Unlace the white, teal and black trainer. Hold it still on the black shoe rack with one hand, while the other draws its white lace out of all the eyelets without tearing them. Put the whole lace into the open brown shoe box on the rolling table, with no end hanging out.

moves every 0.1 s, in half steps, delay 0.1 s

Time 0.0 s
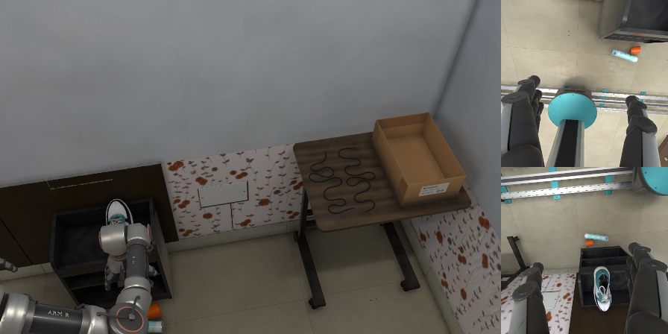C550 R399866440500600500402500481126t500425645i523574647m500574647r477574647e421786363 L279874449500600500598500518126t500576645i523426647m500426647r477426647e231813379

hold
Le489498508
Le473494519
Le465488526
Le468488524
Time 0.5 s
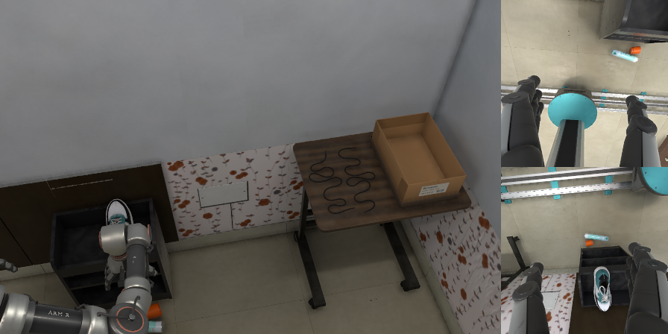C550 R399866440500600500402500481126t500425645i523574647m500574647r477574647e421786363 L279874448500600500598500518126t500576645i523426647m500426647r477426647e228812380

hold
hold
hold
B500499500
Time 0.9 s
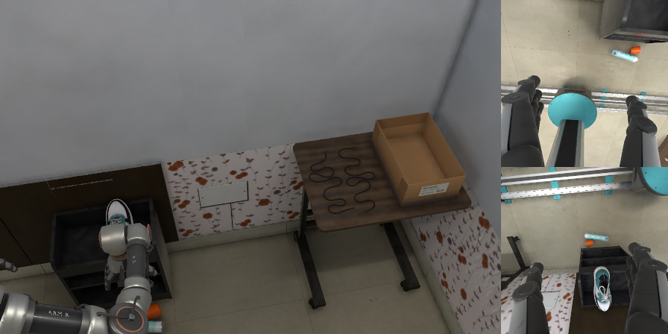C550 R399866440500600500402500481126t500425645i523574647m500574647r477574647e421786363 L279874448500600500598500518126t500576645i523426647m500426647r477426647e224811383

B500493502
B500484505
B500474507
B500464510
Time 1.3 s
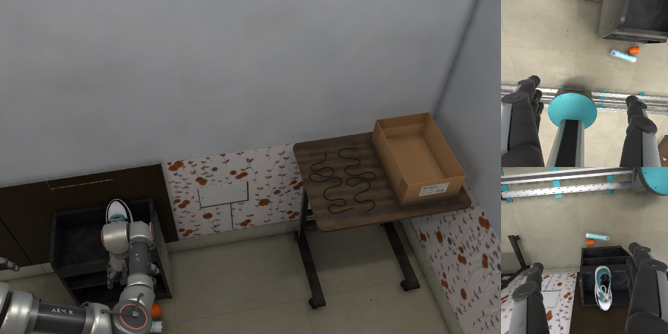C550 R402866442501600500402501480126t500425645i523574647m500574647r477574647e424786364 L282874449500600500598500519126t500576645i523426647m500426647r477426647e227811384

B499455512
B498448514
B498443516
B498439517
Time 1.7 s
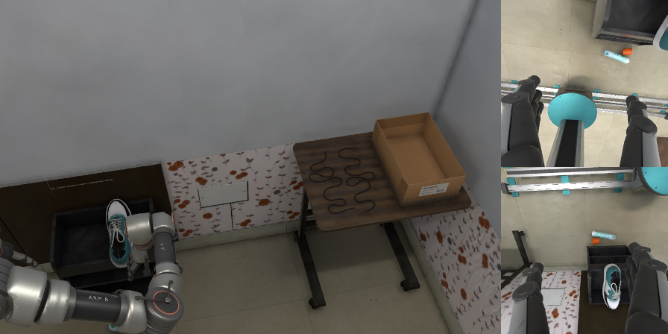C550 R421866451500600500403500476126t500425645i523574647m500574647r477574647e447786375 L300874453500600500597500524126t500576645i523426647m500426647r477426647e249811385

B497436518
B495434519
B494434519
B494436518
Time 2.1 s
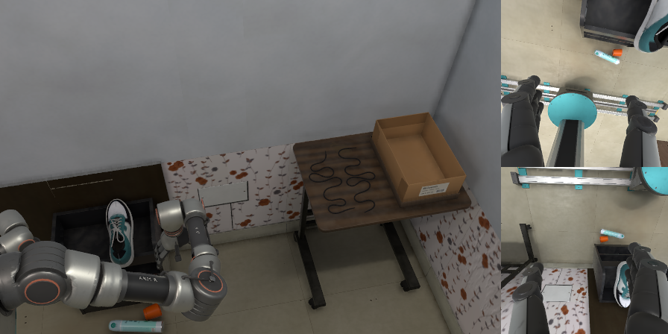C550 R440866461500600500404500471126t500425645i523574647m500574647r477574647e467786385 L319874457500600500596500529126t500576645i523426647m500426647r477426647e268811386

B493439517
B492444515
B493450514
B494457512
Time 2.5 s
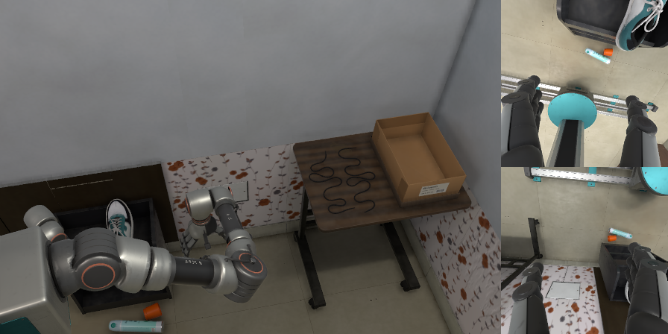C550 R460866471500600500406500466126t500425645i523574647m500574647r477574647e491786397 L340874461500600500594500533126t500576645i523426647m500426647r477426647e293811388

B494466510
B496475507
B498485504
B498494502
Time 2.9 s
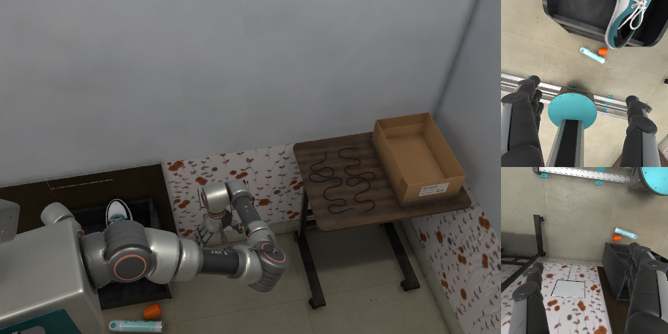C550 R470866476500600500407500464126t500425645i523574647m500574647r477574647e505786404 L350874463500600500593500536126t500576645i523426647m500426647r477426647e307811389

hold
hold
hold
hold
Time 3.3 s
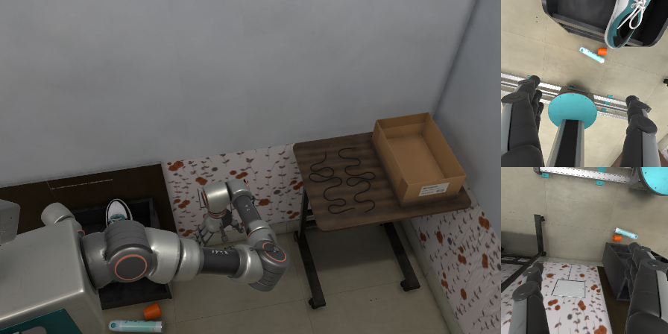C550 R470866476500600500407500464126t500425645i523574647m500574647r477574647e506786405 L350874463500600500593500536126t500576645i523426647m500426647r477426647e309811389

hold
hold
hold
hold
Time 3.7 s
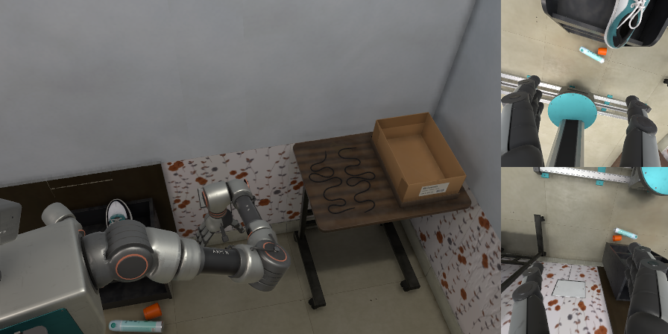C550 R470866476500600500407500464126t500425645i523574647m500574647r477574647e506786405 L351874463500600500593500536126t500576645i523426647m500426647r477426647e309811389

hold
hold
hold
R500498500e503502499 Le498506499
Re504506500 L500498500e497512501
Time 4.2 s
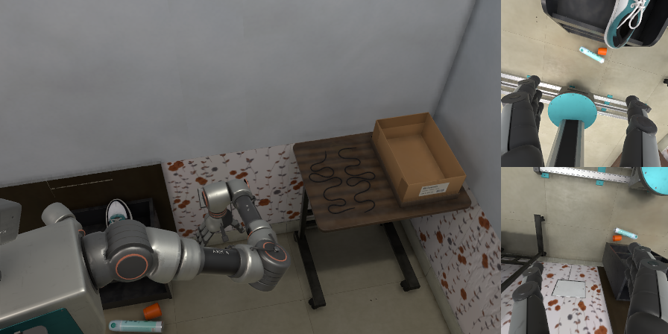C550 R470866476500600500407500464126t500425645i523574647m500574647r477574647e506786405 L351874463500600500593500536126t500576645i523426647m500426647r477426647e309811389

Re506508501 Le497516501
Re508508502 Le497518501
Re509512500 Le496522503
Re509514500 Le496526503
